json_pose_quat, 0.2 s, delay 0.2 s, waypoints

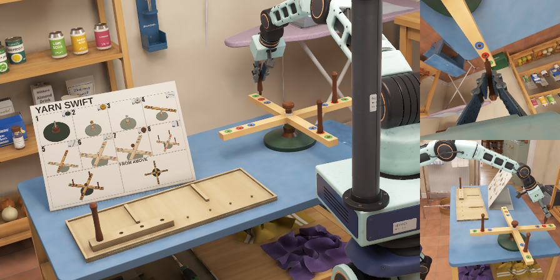R 869 34 998, 59 2 -81, -4 100 0, 13. Camera -1073 648 1677, 89 -19 -40, -25 -96 -9
{"arm": {"position": [0.869, 0.034, 0.998], "rotation": [0.311, -0.017, 0.950, 0.006], "gripper": 0.013}}

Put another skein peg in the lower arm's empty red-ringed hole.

{"arm": {"position": [0.869, 0.032, 0.979], "gripper": 0.000}}
